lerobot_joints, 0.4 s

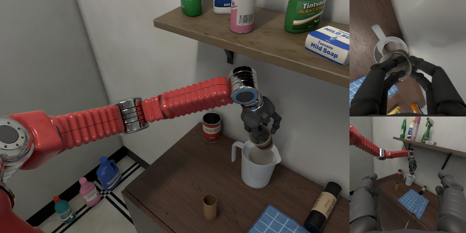R joints 12 17 11 134 98 -83 43, 373 -110 1304, 20 98 -7, 95 -18 26, 126, tips 18 -74 147, 18 74 147, -18 74 147, -18 -74 147. L joints 42 48 -23 84 -140 88 32, 616 502 1107, 41 18 -89, 82 36 45, 5, tips 19 9 146, 18 -12 146, -18 -12 146, -18 10 146. Torso joints 620. Camera 359 -85 1721, -3 75 -66, 100 -4 -9
{"right_j1.pos": 12.0, "right_j2.pos": 17.0, "right_j3.pos": 11.2, "right_j4.pos": 133.7, "right_j5.pos": 97.8, "right_j6.pos": -83.1, "right_j7.pos": 43.0, "right_grip.pos": 100, "right_thumb_x.pos": 18.4, "right_thumb_y.pos": -73.8, "right_thumb_z.pos": 146.7, "right_index_x.pos": 18.4, "right_index_y.pos": 73.6, "right_index_z.pos": 146.7, "right_middle_x.pos": -18.4, "right_middle_y.pos": 73.6, "right_middle_z.pos": 146.7, "right_ring_x.pos": -18.4, "right_ring_y.pos": -73.6, "right_ring_z.pos": 146.7, "left_j1.pos": 41.8, "left_j2.pos": 47.7, "left_j3.pos": -22.7, "left_j4.pos": 84.2, "left_j5.pos": -140.4, "left_j6.pos": 87.8, "left_j7.pos": 32.4, "left_grip.pos": 4, "left_thumb_x.pos": 18.7, "left_thumb_y.pos": 9.3, "left_thumb_z.pos": 146.5, "left_index_x.pos": 18.4, "left_index_y.pos": -11.7, "left_index_z.pos": 146.4, "left_middle_x.pos": -18.4, "left_middle_y.pos": -11.8, "left_middle_z.pos": 145.8, "left_ring_x.pos": -18.4, "left_ring_y.pos": 9.7, "left_ring_z.pos": 146.0, "t1.pos": 620.3}

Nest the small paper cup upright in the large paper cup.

{"right_j1.pos": 11.9, "right_j2.pos": 17.0, "right_j3.pos": 11.2, "right_j4.pos": 133.8, "right_j5.pos": 97.8, "right_j6.pos": -83.1, "right_j7.pos": 43.0, "right_grip.pos": 100, "right_thumb_x.pos": 18.4, "right_thumb_y.pos": -73.8, "right_thumb_z.pos": 146.7, "right_index_x.pos": 18.4, "right_index_y.pos": 73.6, "right_index_z.pos": 146.7, "right_middle_x.pos": -18.4, "right_middle_y.pos": 73.6, "right_middle_z.pos": 146.7, "right_ring_x.pos": -18.4, "right_ring_y.pos": -73.6, "right_ring_z.pos": 146.7, "left_j1.pos": 40.5, "left_j2.pos": 45.0, "left_j3.pos": -22.7, "left_j4.pos": 78.4, "left_j5.pos": -141.6, "left_j6.pos": 84.6, "left_j7.pos": 29.8, "left_grip.pos": 1, "left_thumb_x.pos": 18.7, "left_thumb_y.pos": 8.1, "left_thumb_z.pos": 146.0, "left_index_x.pos": 18.4, "left_index_y.pos": -9.7, "left_index_z.pos": 145.7, "left_middle_x.pos": -18.4, "left_middle_y.pos": -10.8, "left_middle_z.pos": 145.8, "left_ring_x.pos": -18.4, "left_ring_y.pos": 7.7, "left_ring_z.pos": 145.8, "t1.pos": 620.5}
